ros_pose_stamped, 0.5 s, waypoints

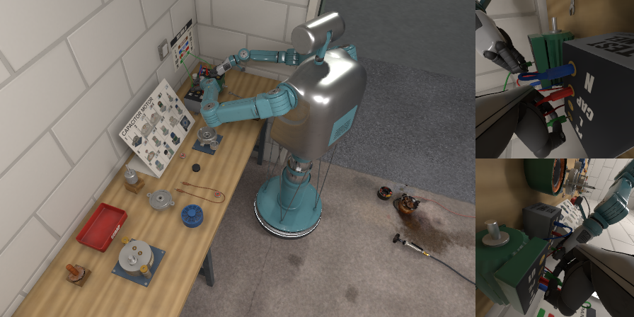R 672 94 148, 84 29 -45, -33 95 0, 0, tips 18 36 106, 19 57 108, 6 45 62. L 669 240 116, 70 48 -53, -57 82 0, 1, tips 18 -35 107, 18 -55 110, 6 -46 62. Base. Camera -563 1053 1323, 44 -43 -79, -68 -73 2
right_pose: {position: {x: 0.6719, y: 0.0941, z: 0.1484}, orientation: {x: -0.141, y: 0.841, z: 0.085, w: 0.515}}
right_gripper: {position: 0.0003}
right_thumb: {thumb_x: 0.0175, thumb_y: 0.0357, thumb_z: 0.1064}
right_index: {index_x: 0.0188, index_y: 0.0565, index_z: 0.1077}
right_middle: {middle_x: 0.0062, middle_y: 0.0454, middle_z: 0.0621}
left_pose: {position: {x: 0.6690, y: 0.2400, z: 0.1165}, orientation: {x: -0.263, y: 0.834, z: 0.144, w: 0.464}}
left_gripper: {position: 0.0009}
left_thumb: {thumb_x: 0.0176, thumb_y: -0.0346, thumb_z: 0.1069}
left_index: {index_x: 0.0184, index_y: -0.0553, index_z: 0.1097}
left_middle: {middle_x: 0.0065, middle_y: -0.0455, middle_z: 0.0622}
base: {forward: 0.0000, left: 0.0000, turn_left: 0.000}

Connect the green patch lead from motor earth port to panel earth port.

right_pose: {position: {x: 0.6662, y: 0.0933, z: 0.1298}, orientation: {x: -0.142, y: 0.842, z: 0.085, w: 0.514}}
right_gripper: {position: 0.0000}
right_thumb: {thumb_x: 0.0213, thumb_y: 0.0588, thumb_z: 0.0910}
right_index: {index_x: 0.0237, index_y: 0.0340, index_z: 0.0891}
right_middle: {middle_x: 0.0063, middle_y: 0.0454, middle_z: 0.0622}
left_pose: {position: {x: 0.6675, y: 0.2415, z: 0.0968}, orientation: {x: -0.271, y: 0.865, z: 0.128, w: 0.403}}
left_gripper: {position: 0.0000}
left_thumb: {thumb_x: 0.0216, thumb_y: -0.0608, thumb_z: 0.0881}
left_index: {index_x: 0.0254, index_y: -0.0294, index_z: 0.0878}
left_middle: {middle_x: 0.0065, middle_y: -0.0455, middle_z: 0.0623}
